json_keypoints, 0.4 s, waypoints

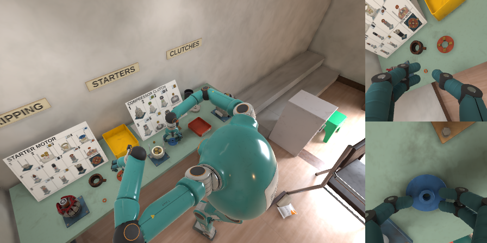R 446 -65 15, -1 0 -100, -70 -72 1, 37, tips 0 -28 130, 12 27 130, -12 26 130. L 444 353 241, 55 16 -82, -61 -59 -52, 19, tips 0 19 145, 12 -17 146, -12 -17 146. Base. Camera -79 554 1087, 39 -56 -73, -82 -58 0
{"right": {"points": [447.1, -65.0, 134.7, 466.2, -44.5, 14.6, 426.2, -85.6, 14.9], "thumb": [0.0, -28.1, 129.6], "index": [11.5, 26.5, 130.3], "middle": [-11.5, 26.2, 130.2]}, "left": {"points": [378.0, 334.0, 339.4, 432.2, 341.6, 230.9, 455.8, 364.6, 251.2], "thumb": [0.0, 18.6, 145.3], "index": [11.5, -17.5, 146.5], "middle": [-11.5, -17.0, 146.1]}, "base": [0.0, 0.0, 0.000]}

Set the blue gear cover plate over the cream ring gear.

{"right": {"points": [446.8, -65.1, 124.7, 466.5, -44.2, 4.6, 425.9, -85.9, 4.8], "thumb": [0.0, -27.4, 129.1], "index": [11.5, 26.1, 130.5], "middle": [-11.5, 26.3, 130.0]}, "left": {"points": [379.2, 333.8, 339.8, 433.1, 342.4, 231.2, 456.4, 364.9, 251.3], "thumb": [0.0, 18.1, 145.3], "index": [11.5, -17.4, 146.5], "middle": [-11.5, -16.7, 146.0]}, "base": [-0.2, 0.2, 0.000]}
